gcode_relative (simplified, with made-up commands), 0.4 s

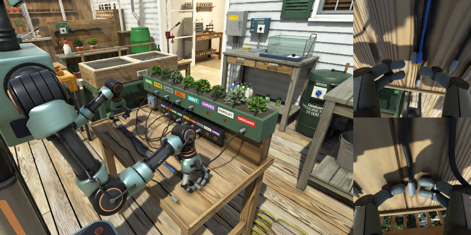R 464 -391 2, 7 -27 -96, 100 2 6, 24, tips 0 -22 129, 12 19 130, -12 20 130. L 461 252 54, 12 18 -98, -99 1 -12, 24, tips 0 21 129, 12 -21 131, -12 -20 130. Base. Camera 33 -803 629, 56 69 -47, 77 -64 -3

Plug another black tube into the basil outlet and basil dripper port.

T1 G91 G1 X0.0 Y0.0 Z0.0 A0.0 B0.0 C0.0 S10.9
T1 M100 (thumb) 0.0 4.3 0.0
T1 M100 (index) 0.0 -4.8 0.0
T1 M100 (middle) 0.0 -6.1 0.0
